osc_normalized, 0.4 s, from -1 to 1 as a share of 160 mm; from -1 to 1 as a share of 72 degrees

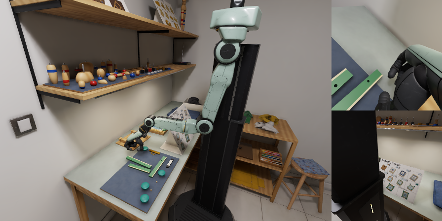R 294 -459 65, 1 6 -100, 42 -91 -5, 21, tips 22 28 128, 23 84 129, 8 53 89, -13 48 79. Base. Camera 899 230 741, -76 -54 -38, -59 81 3

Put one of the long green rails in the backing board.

[0.073, 0.007, -0.022, 0.019, -0.003, 0.356, 0.61, -0.001, -0.022, 0.009, -0.006, 0.028, 0.014, 0.000, 0.003, 0.010, 0.000, 0.000, 0.014, 0.000, 0.000, 0.000]
